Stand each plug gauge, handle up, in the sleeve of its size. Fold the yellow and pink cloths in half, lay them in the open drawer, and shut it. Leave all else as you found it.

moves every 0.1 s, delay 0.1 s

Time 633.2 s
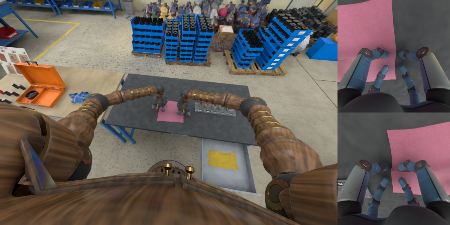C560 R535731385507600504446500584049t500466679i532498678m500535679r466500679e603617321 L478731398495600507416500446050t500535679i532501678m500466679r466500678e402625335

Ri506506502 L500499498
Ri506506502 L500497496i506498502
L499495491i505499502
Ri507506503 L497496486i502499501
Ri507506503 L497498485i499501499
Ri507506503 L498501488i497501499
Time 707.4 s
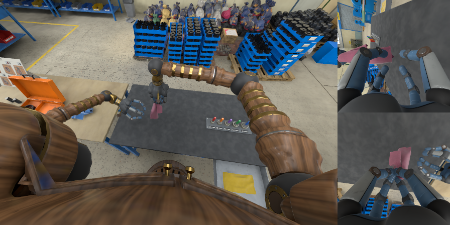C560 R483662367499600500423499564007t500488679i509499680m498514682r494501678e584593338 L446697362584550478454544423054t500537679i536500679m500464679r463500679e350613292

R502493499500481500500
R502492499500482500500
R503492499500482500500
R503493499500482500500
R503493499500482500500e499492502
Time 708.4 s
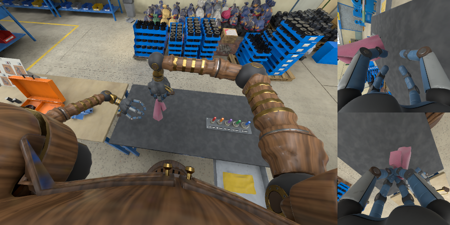C560 R485655367500600499400500496007t500488679i509499680m498514682r494501678e586584340 L446697362584550478454544423054t500537679i536500679m500464679r463500679e350613292

R503493500500482500500
R503493500500482500500
R502492499500482500500
R503492499500482500500e498491502
R503493499500481500500e499490502
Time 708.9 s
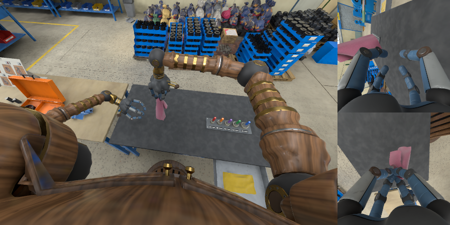C560 R486651368500600499409499458007t500488679i509499680m498514682r494501678e587580340 L446697362584550478454544423054t500537679i536500679m500464679r463500679e350613292

R503493499501481500500
R502493499501482500500
R502493499500482500500
R502493499500482500500
R503493499500482500500
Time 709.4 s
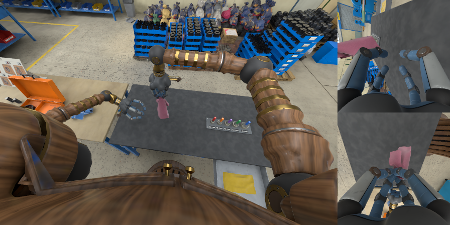C560 R487648368500600499428499431007t500488679i509499680m498514682r494501678e588577341 L446697362584550478454544423054t500537679i536500679m500464679r463500679e350613292

R503493499500482500500e499493501
R503493499500482500500e499492501
R503493499500482500500
R502493499500483500500
R502494499500487500500
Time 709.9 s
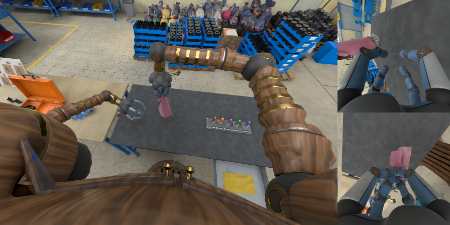C560 R488645368500600499456499410007t500488679i509499680m498514682r494501678e588574341 L446697362584550478454544423054t500537679i536500679m500464679r463500679e350613292

R502496499500490500500
hold
hold
R501499498500500500500
hold
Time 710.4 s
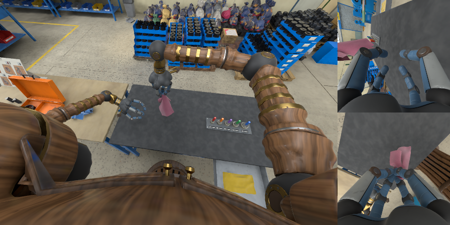C560 R488644368501600499468499405007t500488679i509499680m498514682r494501678e589573341 L446697362584550478454544423054t500537679i536500679m500464679r463500679e350613292

hold
hold
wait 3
R501499499500495500500 L507498498501499497500t500495500i495500500m500505500r505500500
R501499499500490500500 L513497497502497492500t500489500i489500500m500511500r510500500
R501499498500486500500e497498501 L519496495503495489500t500497499i496500499m500504499r504500499
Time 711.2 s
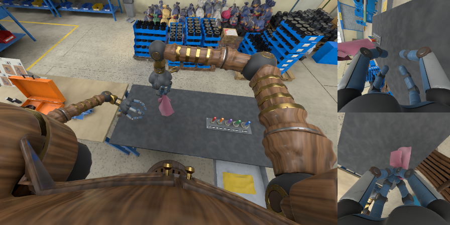C560 R488644368501600499473499404007t500488679i509499680m498514682r495501678e589573341 L447697361586547479456546423049t500535679i535500679m500465679r465500679e351614291

R501499498500483500500 L522494495504494487500t500491496i486500494m500514494r514500494
R501499498501482500500 L524494495505493485500t500497500i497500500m500503500r503500500
R501499499501482501500 L524495495505493485500t500498502e518535476
R501499499500483500500 L525495495505493485500t500500502i502500503m500498503r498500503e520533478
R501499499500483500500 L525495496505493485500t500497499i495500498m500506498r505500498e524534479
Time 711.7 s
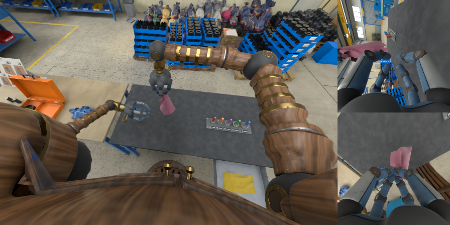C560 R488643368501600500505500400007t500488679i510499680m498514682r495501678e589572341 L460693360597524493479561424033t500527679i526500678m500474678r473500678e357631277

R501500499500482500500 L525495496504493484500t500488494i483500492m500517492r517500492e527535479
R501499499500482500500 L525494495504494485500t500499499i498500499m500502499r502500499
R501499499500483500500e497497501 L524494495504494486500t500497499i495500498m500504498r504500498
R501499499500485500500 L522495495504494487500t500506504i510500505m500490505r491500505
R501499498500488501500 L518497496503496490500
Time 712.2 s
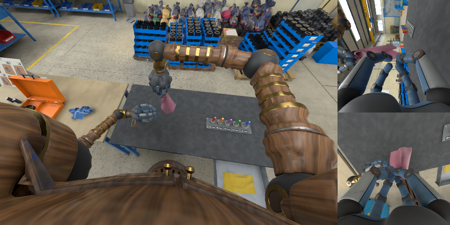C560 R488643369501600500538499408007t500488679i510499680m498514682r495501678e588571341 L473689359600496506507569428021t500522676i518500675m500482675r481500675e371648265

R501499498500491501500 L512497497502497493500
R501499499500495500500 L506498498501498496500
hold
hold
hold
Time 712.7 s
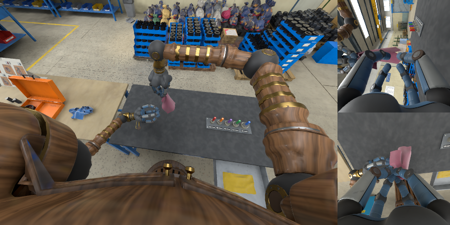C560 R488643369501600499549499413007t500488679i510499680m498514682r495501678e588571341 L477688358599486510517570430031t500525679i525500679m500475679r475500679e379655260

hold
hold
hold
L501499499
hold
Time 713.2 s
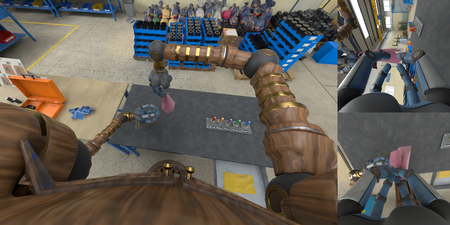C560 R488643369501600499549499413007t500487679i510499680m498514682r495501678e588571341 L477688358599486510517570430031t500525679i526500679m500475679r475500679e379655260

hold
hold
hold
hold
hold
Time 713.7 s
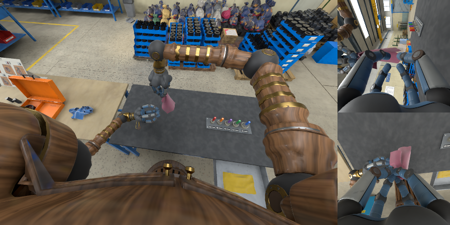C560 R488643369501600499549499413007t500487679i510499680m498514682r495501678e588571341 L477688358599486510517570430031t500525679i526500679m500475679r475500679e379655260

hold
hold
hold
hold
hold
hold
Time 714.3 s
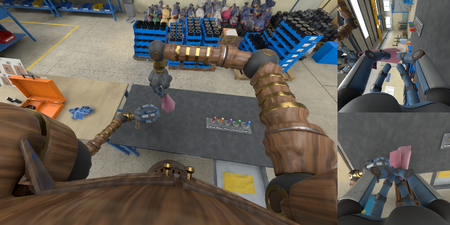C560 R488643369501600499549499413007t500487679i510499680m498514682r495501678e588571341 L477688358599486510517570430031t500525679i526500679m500475679r475500679e379655260

hold
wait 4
L510498499
L519497500
L523497500e506503508
L523496500
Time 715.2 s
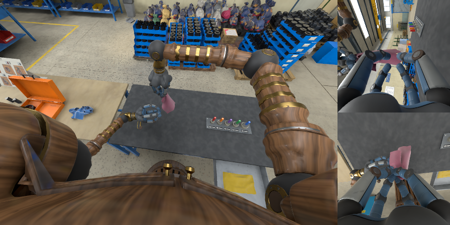C560 R488643369501600499549499413007t500487679i510499680m498514682r495501678e588571341 L481688358599486510517570430031t500525679i526500679m500475679r475500679e380656261

L523496500
L523497500
L521497500
L518497500
L510498500
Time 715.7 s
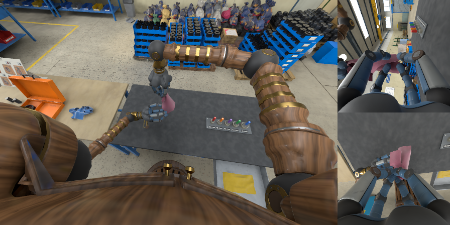C560 R488643368501600499549499413007t500487679i510499680m498514682r495501678e588571341 L493686359599486510517570430031t500525679i526500679m500475679r475500679e384658263

hold
L500499498
hold
hold
L501499499
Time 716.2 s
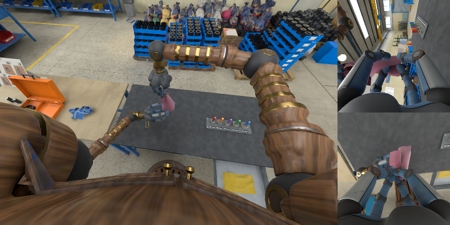C560 R488643368501600499549499413007t500487679i510499680m498514682r495501678e588571341 L496686359599486510517570430031t500525679i526500679m500475679r475500679e385659264

hold
hold
hold
Lt500494500i495500500m500505500r504500500
hold
Lt500494500i495500500m500505500r505500500
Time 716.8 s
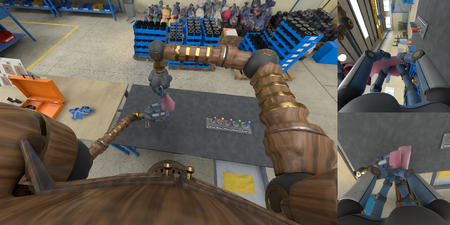C560 R488643369501600499549499413007t500487679i510499680m498514682r495501678e588571341 L496686359599486510517570430030t500524679i525500679m500475679r475500679e385659264

Lt500494500i495500500m500505500r505500500
Lt500494500i495500500m500505500r505500500
Lt500494500i495500500m500505500r505500500
Lt500494500i494500500m500506500r505500500
Lt500494500i494500500m500506500r505500500
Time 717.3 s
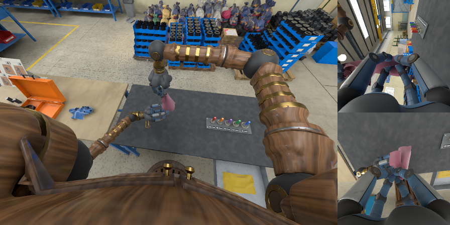C560 R488643369501600499549499413007t500487679i510499680m498514682r495501678e588571341 L496686359599486510517570430012t500514679i517500679m500483679r482500679e385659264

Lt500494500i494500500m500506500r505500500
Lt500493499i494500499m500506499r506500499
Lt500492500i493500499m500507499r507501499
Lt500491499i491500500m501509501
Li490500500m501510500r504502498
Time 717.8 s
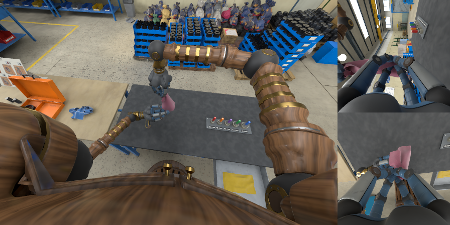C560 R488643369501600499549499413007t500487679i510499680m498514682r495501678e588571341 L496686359599486510517570430002t500509682i513500681m499487681r485498681e385659264

Lt500493497i488500498
Lt500487494i483500491m501517492r515502493
Lt500482491i476499485m502525486r524502488
Lt500477488i469499479m502532481r530502483
Li469499480
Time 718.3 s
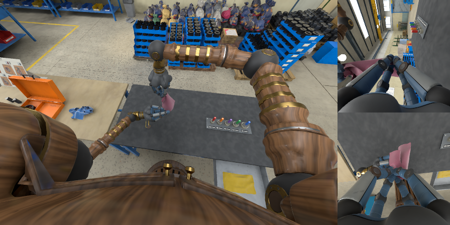C560 R488643369501600499549499413007t500487679i510499680m498514682r495501678e588571341 L496686359599486510517570430000t500507683i513501684m498489684r485498682e385659264

Li469499481
hold
hold
hold
hold
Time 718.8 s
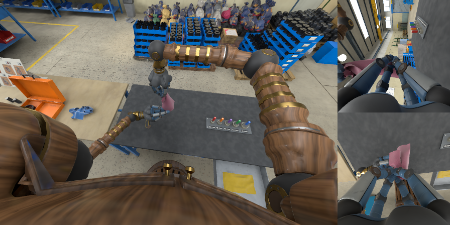C560 R488643369501600499549499413007t500487679i510499680m498514682r495501678e588571341 L496686359599486510517570430000t500506682i513501684m498489684r486497682e385659264

hold
hold
hold
hold
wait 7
Lr529503482
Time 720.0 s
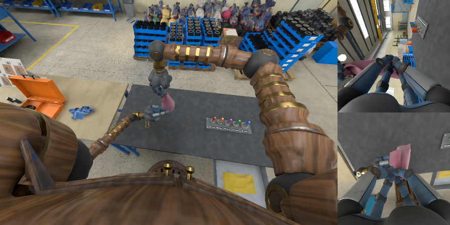C560 R488643369501600499549499413007t500487679i510499680m498514682r495501678e588571341 L496686359599486510517570430000t500506682i513500684m497489684r486497682e385659264

hold
hold
hold
hold
hold
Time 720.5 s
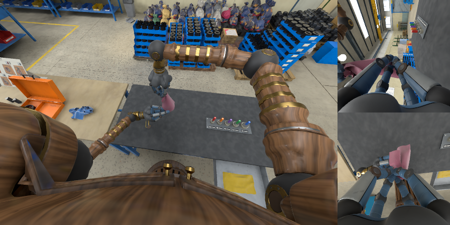C560 R488643369501600499549499413007t500487679i510499680m498514682r495501678e588571341 L496686359599486510517570430000t500506682i513500684m497489684r486497682e385659264

hold
hold
hold
hold
hold
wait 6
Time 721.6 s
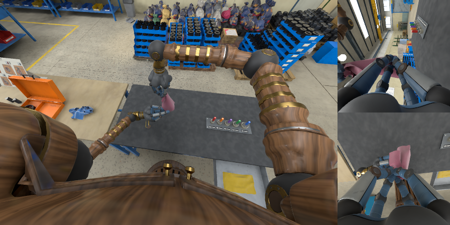C560 R488643369501600499549499413007t500487679i510499680m498514682r495501678e588571341 L496686359599486510517570430000t500506682i513500684m497489684r486497682e385659264

hold
hold
hold
hold
hold
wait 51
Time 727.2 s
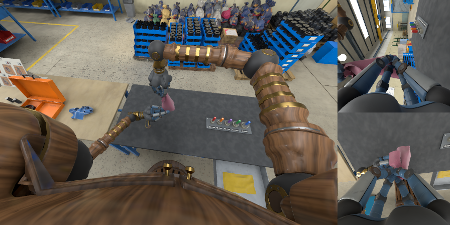C560 R488643369501600499549499413007t500487679i510499680m498514682r495501678e588571341 L496686359599486510517570430000t500506682i513500684m497489684r486497682e385659264

hold
hold
hold
R512501497501503500500 L499497499501501503500e492494507
R524502496501507500500 L498494499501501507500e483488510
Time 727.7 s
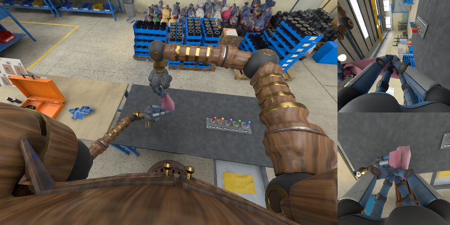C560 R488643369501600499549499413007t500487679i510499680m498514682r495501678e588571341 L496686359599486510517570430000t500506682i513500684m497489684r486497682e385659264

R537504495500511500500 L497491500501502510500
R545507494499514500500e539506486 L495489500500503513500
R545512494500517500500e540505484 L493488501500503516500
R541516495500518500500 L493486501501503517500
R536519496499517500500 L492486501501503516500
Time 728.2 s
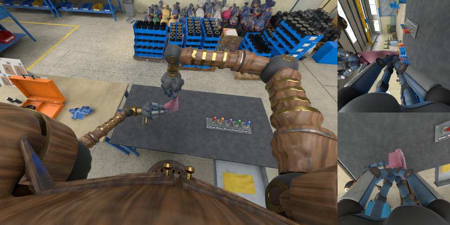C560 R507647366501600500527500404007t500487679i510499680m498514682r495501678e606573335 L493683360600507505498572431000t500506682i513500684m497489684r486497682e370647271

R531520496499516500500 L493487501501502515500
R524516496500513500500 L495490500501502512500e477462529
R518511496500510499500 L497492500501502509500e485470524
R510506497500505499500 L499495499500501505500
L500498499
